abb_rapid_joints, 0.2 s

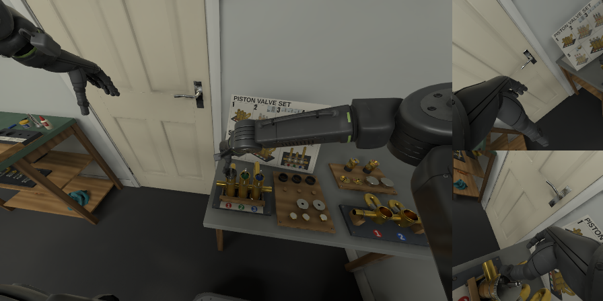R joints 109 13 -116 100 68 -46 70, 512 75 148, -1 1 -100, 85 53 0, 38, tips 36 3 102, 13 71 105, 5 36 62, -8 34 55, -18 33 50. L joints 168 75 -136 110 97 -81 31, 444 371 386, 0 0 -100, -100 0 0, 81, tips 13 10 103, 18 -89 104, 3 -90 105, -11 -90 102, -24 -88 86. Torso joints 696. Base. Camera 132 18 560, 72 11 -68, 15 -99 0
T_ROB_R: MoveAbsJ [109.0,13.2,-115.5,100.5,68.2,-46.3,69.9], vmax, fine, tool0;
T_ROB_R: g_MoveTo 37.8;
T_ROB_R: Set_thumb [35.8,3.4,102.5];
T_ROB_R: Set_index [13.0,71.5,105.4];
T_ROB_R: Set_middle [5.4,36.3,62.1];
T_ROB_R: Set_ring [-8.5,33.5,55.5];
T_ROB_R: Set_little [-18.2,32.9,50.3];
T_ROB_L: MoveAbsJ [167.7,74.6,-135.6,109.9,97.4,-81.1,30.6], vmax, fine, tool0;
T_ROB_L: g_MoveTo 80.6;
T_ROB_L: Set_thumb [12.6,10.4,103.3];
T_ROB_L: Set_index [17.7,-89.1,104.2];
T_ROB_L: Set_middle [3.4,-89.6,105.2];
T_ROB_L: Set_ring [-10.5,-90.1,102.1];
T_ROB_L: Set_little [-23.6,-87.9,85.7];
Set_torso [696.2];
Set_base [0.0,0.0,0.0];

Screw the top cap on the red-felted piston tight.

T_ROB_R: MoveAbsJ [109.6,17.6,-116.3,104.3,68.3,-43.3,63.8], vmax, fine, tool0;
T_ROB_R: g_MoveTo 25.9;
T_ROB_R: Set_thumb [12.6,15.8,103.5];
T_ROB_R: Set_index [13.1,71.0,105.4];
T_ROB_R: Set_middle [5.4,36.2,62.5];
T_ROB_R: Set_little [-17.8,33.1,49.7];
T_ROB_L: MoveAbsJ [167.4,73.9,-135.6,109.8,97.6,-80.8,30.9], vmax, fine, tool0;
Set_base [0.0,-0.1,0.0];
